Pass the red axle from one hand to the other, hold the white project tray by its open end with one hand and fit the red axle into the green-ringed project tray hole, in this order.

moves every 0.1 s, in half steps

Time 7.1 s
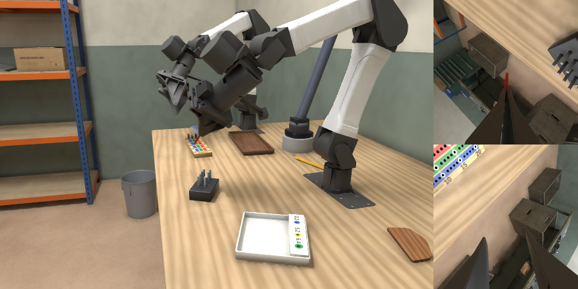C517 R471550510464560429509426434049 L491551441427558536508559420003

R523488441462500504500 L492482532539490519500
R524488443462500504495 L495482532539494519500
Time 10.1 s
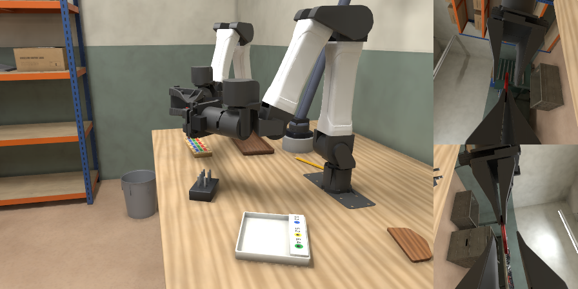C517 R486540465468494406505400505028 L489541462429497570494600498003

R499502498501500497472
hold
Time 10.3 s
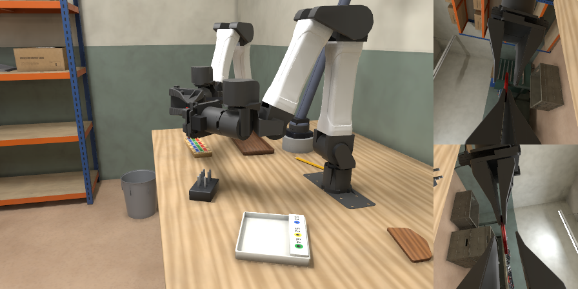C517 R486540465468494406505400505026 L489541462429497570494600498003

hold
hold
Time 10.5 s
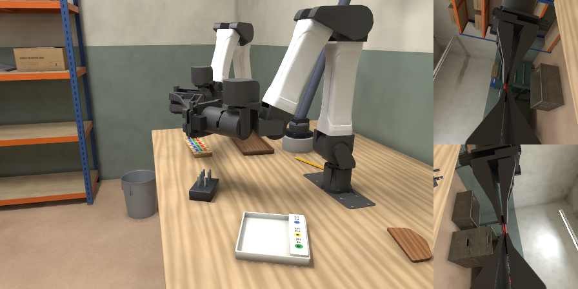C517 R486540465468494406504400505003 L489541462429497570494600499003

hold
hold
L501500502500502500517
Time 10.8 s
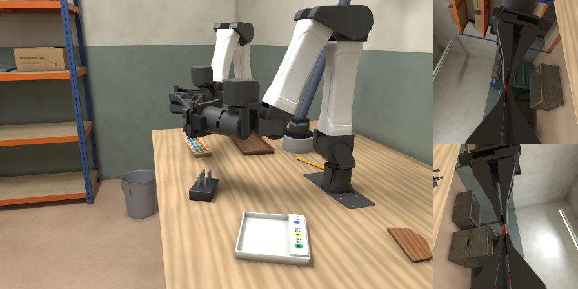C517 R486540465468494406504400505003 L489541462429497570494600499003

hold
hold
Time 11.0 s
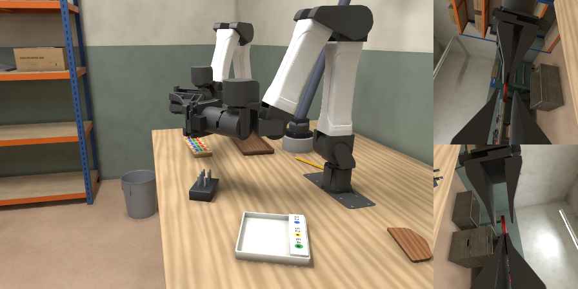C517 R486540465468494406504400505003 L489541462429497570494600499020

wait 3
L509500482500500500500
R500502500501500502500 L519502461501496497500
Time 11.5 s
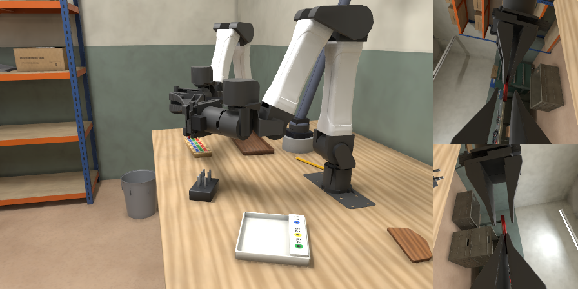C517 R486540465468494406504400505003 L489541461429497570494600498020

R506502498504498507500 L521510445498486489500
R516502494509494513500 L517518436494476480500
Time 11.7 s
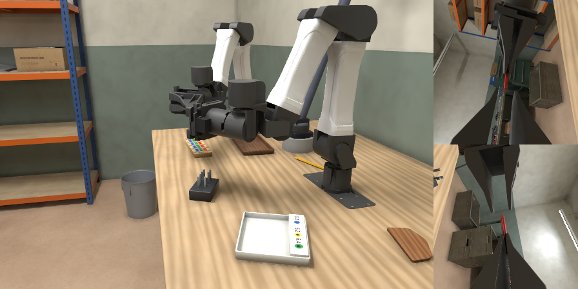C517 R486540465468494406505400504003 L490541457427498569495600498020

R526502492514488522500 L513524433491470475500
R537500490519482528500 L514526435491466475500
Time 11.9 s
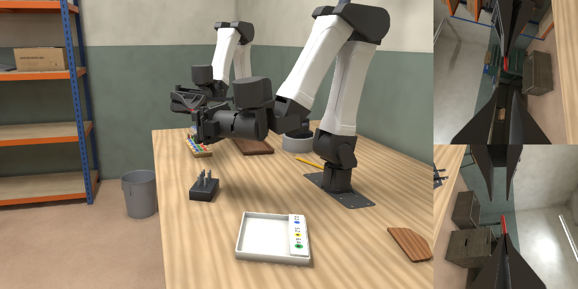C517 R488540464471497404511401500003 L492543449421507560505600495020

R541502489522480533500 L516528437491466472500
R544502490522480533500 L514526435490468471500
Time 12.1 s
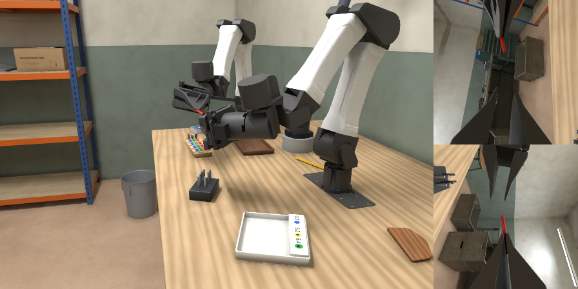C517 R492540463477501403522403494003 L493546444415516551514599493020

R544502490522480533500 L513524436487472470500
R543500488522480533500 L513522436487472470503
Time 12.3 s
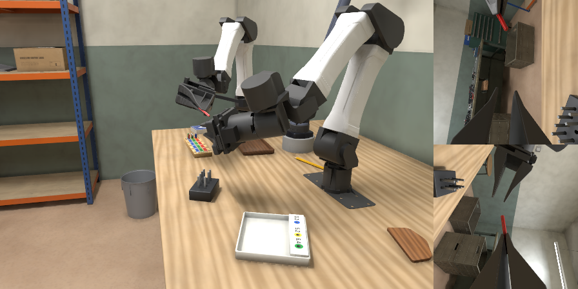C517 R496540462483505402532406489003 L495548438413526542525597492020

R543500488523480535500 L514522435486474468500
R543500488522480533500 L514524435487476466500
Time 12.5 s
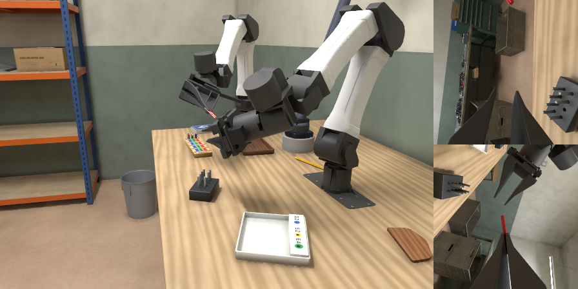C517 R499540461487510401540410486003 L495550433413533536532594491023

R542500491522480533500 L516524437487480463500
R542502491522480533500 L517526436487482463500
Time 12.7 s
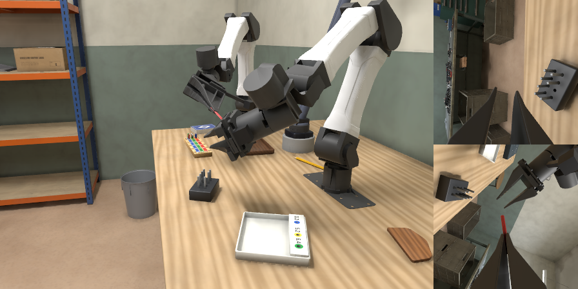C517 R503540460493517402553417482003 L497552426416547526546588489023

R542502491522480533500 L520528436488484460500
R542502491522482533500 L518528437489486459500
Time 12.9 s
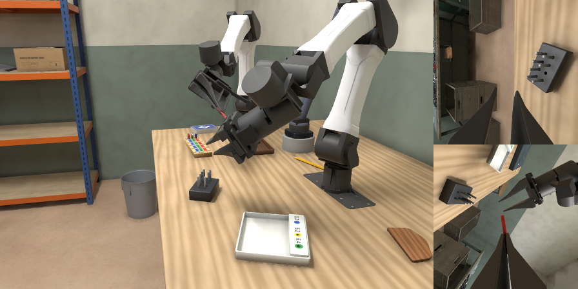C517 R507541459497523403563425480003 L498555420421558519557582489023

R542502491521482534500 L518528437490488456500
R539502491521482534500 L521528438491492458500
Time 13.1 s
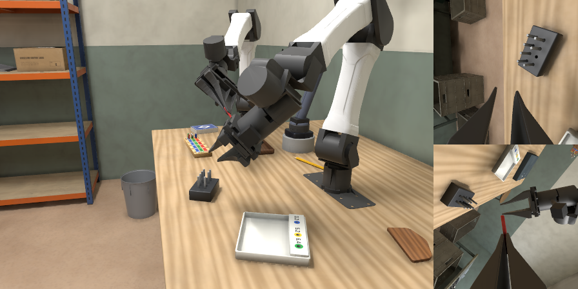C517 R511541458500530405571433479003 L500557414429569514568573489023

R538502492522480533500 L522526440493496457500
R537502490523480535500 L522526440494498456500
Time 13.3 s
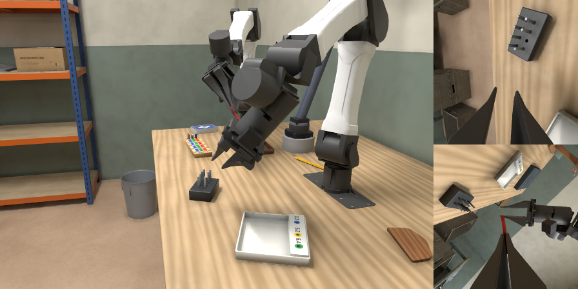C517 R515541457502536407579443480003 L502560408438578511577563488023

R538504492523482535500 L521526441496500455500
R538504492523482535500 L522526442498502453503
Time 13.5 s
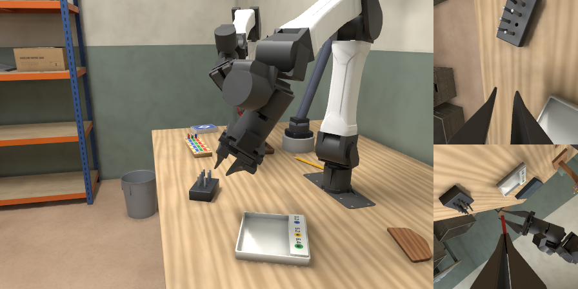C517 R519541456504543410586453481003 L503562402450586509585551488023

R539504493522482533500 L523522444500504457500
R540504492523480535500 L522522442502506456500
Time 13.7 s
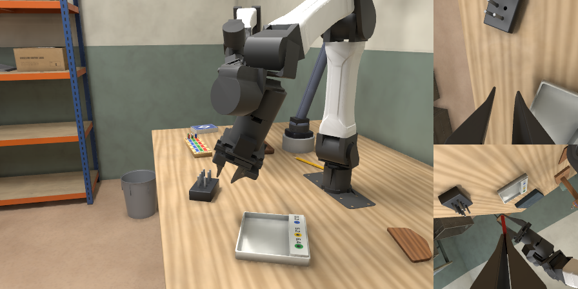C517 R522541455504549413592464484003 L505564397462592509591539487026

R539504491523482535500 L523522444504508456500
R538506489523482535500 L521524445506510455500
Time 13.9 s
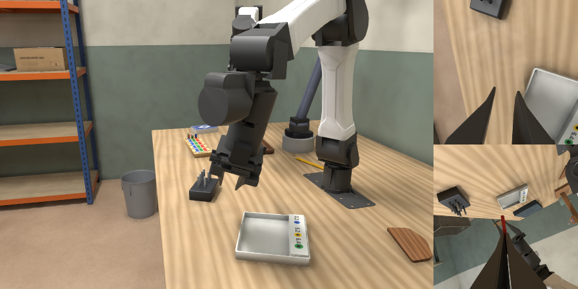C517 R526541454503556417596475487003 L506566391475596510595526485026

R534510487522482533500 L522530447508510458500
R533512485522482529500 L520538451509510463500
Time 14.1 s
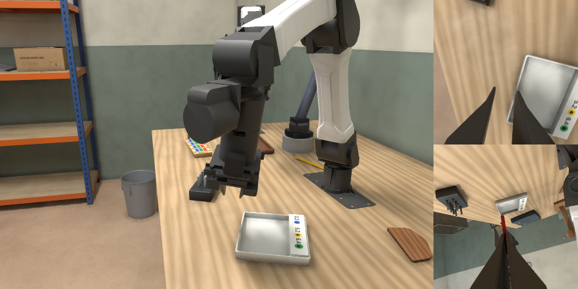C517 R529541453502560420598484490003 L508568387486598512597516484026

R524520479516488521500 L514542464507508474500
R513524477508494512500 L508540483
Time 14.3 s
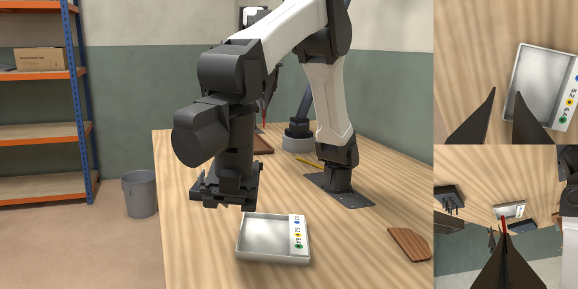C517 R532543451501566425600494496003 L509573382498599515598505481026

R503520483 L504526495
R500510493
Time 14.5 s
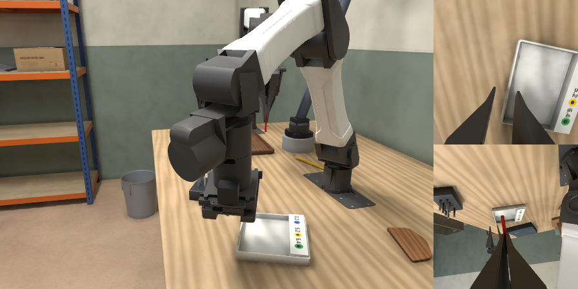C517 R533545449500567426600495496003 L510575382500599516598503480026

hold
hold
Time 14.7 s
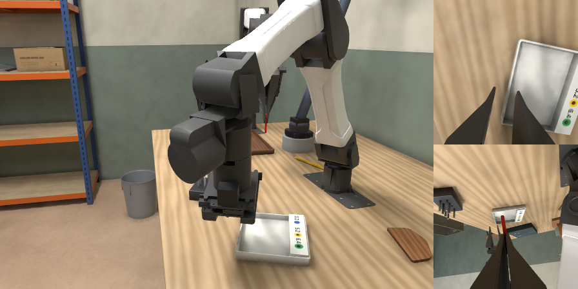C517 R533545449500567426600495496003 L510576382500599516598503480026

L503510498499500498500
L505520497497500499497
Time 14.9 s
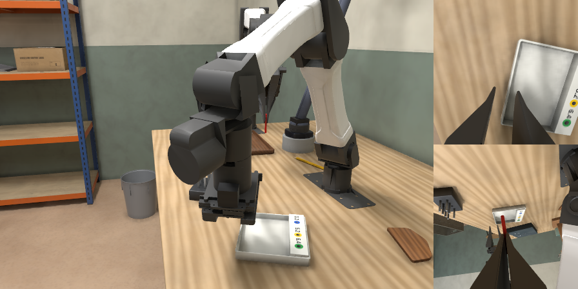C517 R533545449500567426600495496003 L510576382500599516598503480026

L508530494
L507536493497500499495
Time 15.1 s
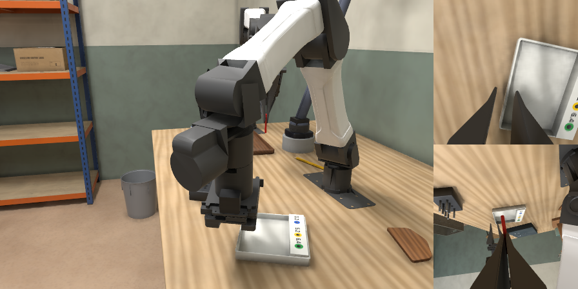C517 R533545449500567426600495496003 L511579381500599515598503481018

L506536494
L503532498
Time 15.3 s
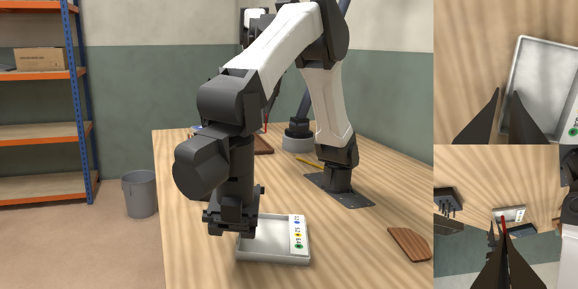C517 R533545449500567426600495496003 L511582381500599515598503481018

L502524499
L502516499
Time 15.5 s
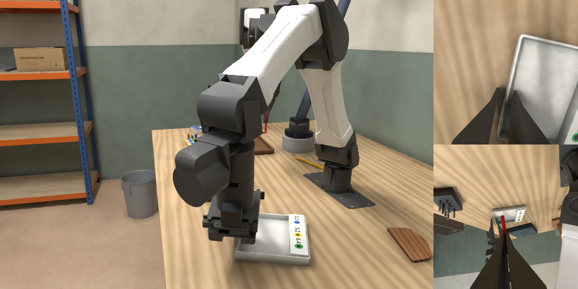C517 R533545449500567426600495496003 L511584381500599515598503481018

hold
L503504498500500500497
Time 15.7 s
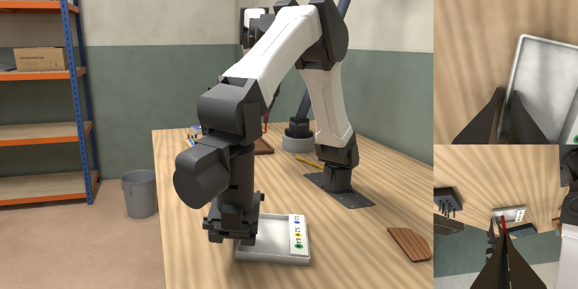C517 R533545449500567426600495496003 L511585381500599515598503481018

hold
L502504499
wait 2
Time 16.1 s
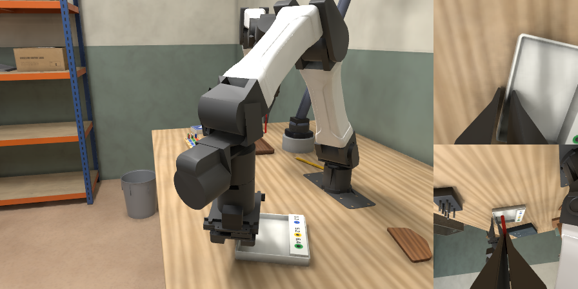C517 R533545449500567426600495496003 L511585381500599515598503481015

L502502499500502500485
hold
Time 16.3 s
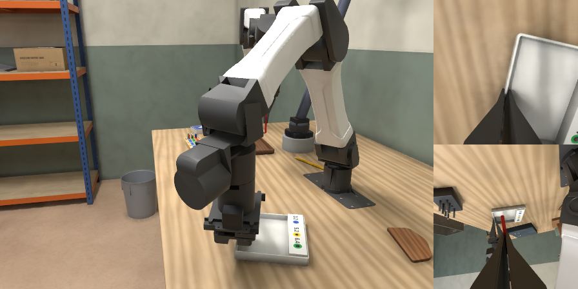C517 R533545449500567426600495496003 L511585381500599515598503481002

L499504498
hold
L499504498498500501500
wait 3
L498496497
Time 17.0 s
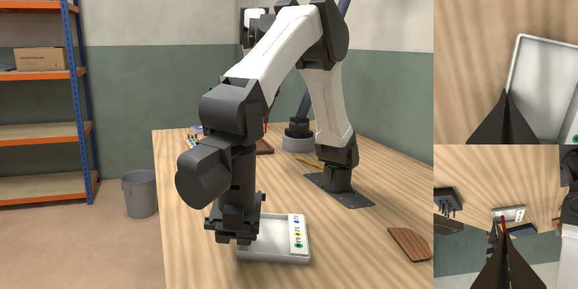C517 R533545449500567426600495496003 L511585381500599515598503481002

L498486497
L499466498
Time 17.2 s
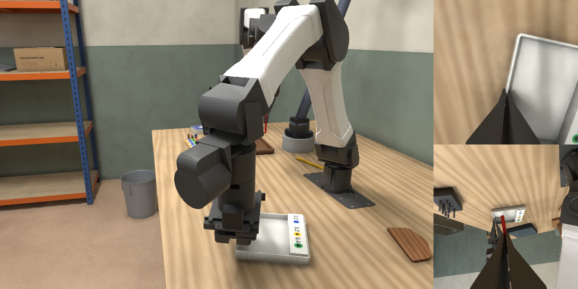C517 R533545449500567426600495496003 L511584381500599515598503481002

L502448499
L504434502
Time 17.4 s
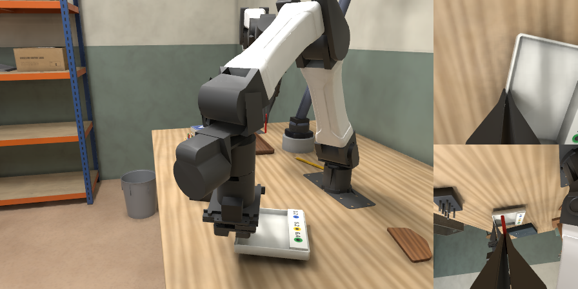C517 R533545449500567426600495496003 L511580381499599514598504481002

L504432507
L503432522501496497500
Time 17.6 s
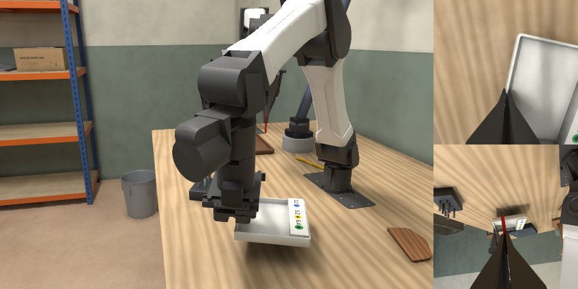C517 R533545449500567426600495496003 L511575381499599514598504481002

L502440542502488499500
L502458571503480498500
